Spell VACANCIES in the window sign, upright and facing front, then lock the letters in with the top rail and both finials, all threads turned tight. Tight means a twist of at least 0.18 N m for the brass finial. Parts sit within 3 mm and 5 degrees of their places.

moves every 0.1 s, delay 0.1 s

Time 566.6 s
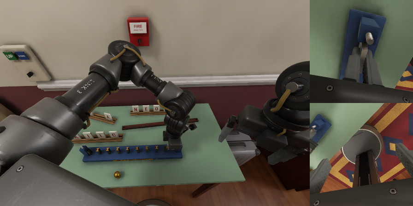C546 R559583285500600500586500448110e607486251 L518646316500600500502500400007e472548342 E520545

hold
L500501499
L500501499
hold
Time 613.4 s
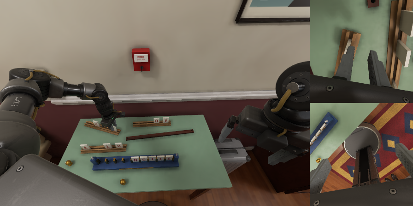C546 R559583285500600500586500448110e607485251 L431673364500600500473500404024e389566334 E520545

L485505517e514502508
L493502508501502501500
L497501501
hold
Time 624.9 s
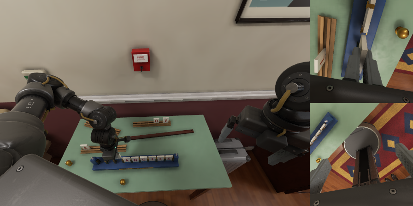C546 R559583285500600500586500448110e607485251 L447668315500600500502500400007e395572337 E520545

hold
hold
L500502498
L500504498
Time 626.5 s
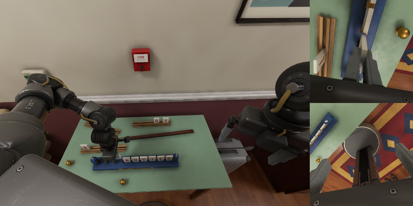C546 R559583285500600500586500448110e607485251 L447668315501600500502500400007e395573336 E520545

L500503498
hold
hold
L499501499
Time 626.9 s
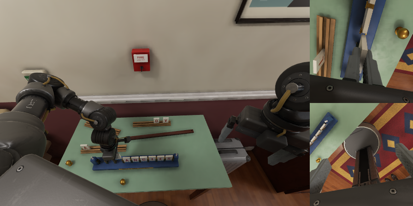C546 R559583285500600500586500448110e607486251 L447668315500600500502500400007e396572337 E520545

hold
hold
L500502498
L500504499
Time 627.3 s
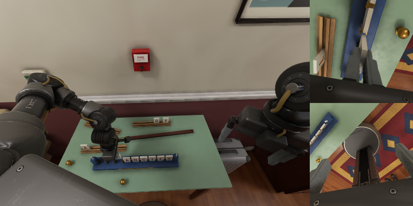C546 R559583285500600500586500448110e607486251 L447668315501600500502500400007e396572337 E520545

L499505499
L499505499
L500506498
L500506498
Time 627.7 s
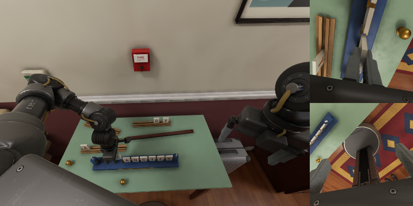C546 R559583285500600500586500448110e607486251 L446670315500600500502500400007e395573336 E520545

L500504498
hold
hold
L500509498
L500517498
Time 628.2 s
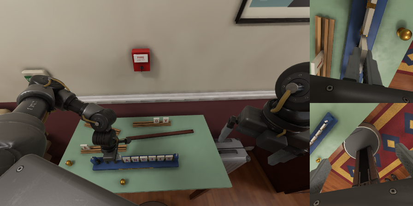C546 R559583285500600500586500448110e607486251 L446671315501600500502500400007e395574336 E520545

L499522498
L499521499
L499517499
L500511499500500500517
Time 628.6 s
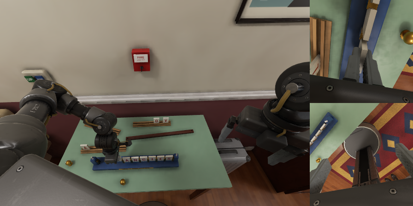C546 R559583285500600500586500448110e607486251 L446678315500600500502500400007e395579335 E520545

hold
L499502498
hold
hold
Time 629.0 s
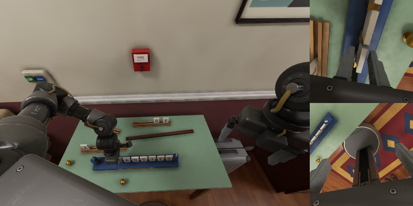C546 R559583285500600500586500448110e607486251 L447681315500600500502500400024e395581334 E520545

L500501499
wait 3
L498485499
L493469501
L481462506e481466498
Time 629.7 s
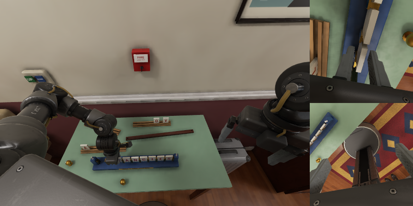C546 R559583285500600500586500448110e607486251 L446679315500600500502500400024e395580334 E520545

L467469511
L453484515
L445498518
L442508519
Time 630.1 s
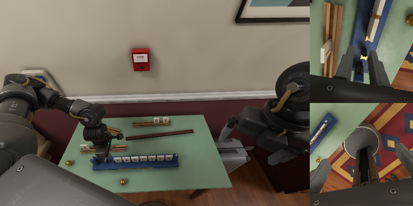C546 R559583285500600500586500448110e607485251 L435667319500600500502500400024e380568328 E520545

L442511521
L443512520
L444511520
L444510519
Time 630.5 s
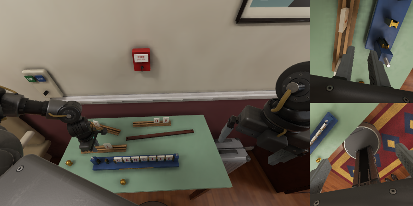C546 R559583285500600500586500448110e608485251 L413670328501600500502500400024e363564312 E520545

L447510518501499500500e493496490
L458509514
L472506510
L485503504500500501500
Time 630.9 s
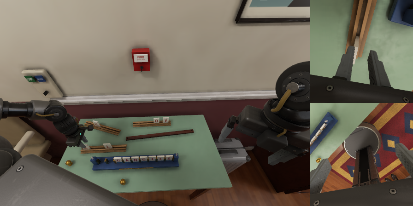C546 R559583285500600500586500448110e607485251 L393674336501600500503500400024e357562303 E520545

hold
hold
hold
hold
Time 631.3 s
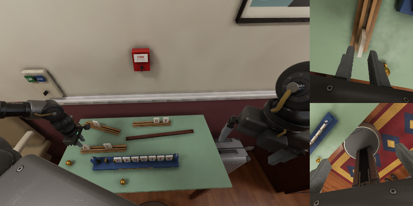C546 R559583285500600500586500448110e607485251 L389674337500600500503500400024e356562302 E520545

L499510499
L500519498
L500525498500501500500
L500523499
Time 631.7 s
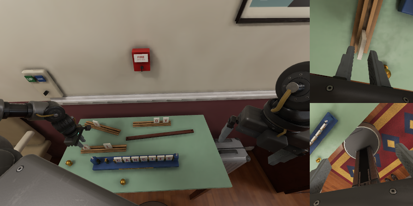C546 R559583285500600500586500448110e607485251 L389678337500600500503500400024e358563304 E520545

L500519499
L500514498
L500508498
L499503498
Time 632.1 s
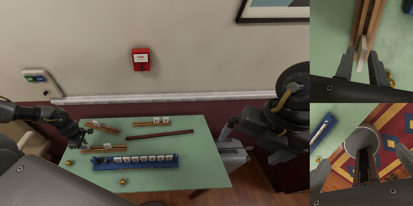C546 R559583285500600500586500448110e607485251 L389685337500600500502500400024e360567307 E520545

hold
L500500499500500500476
hold
hold
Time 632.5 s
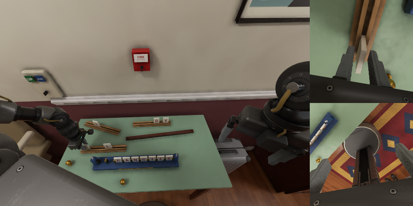C546 R559583285500600500586500448110e607485251 L389686337500600500502500400018e360567308 E520545

hold
hold
hold
L501487498
L504473497
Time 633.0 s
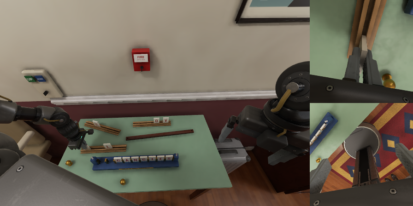C546 R559583285500600500586500448110e607485251 L389686337500600500502500400007e360567308 E520545

L518468490
L534472482
L546479476e512498519
L551484475
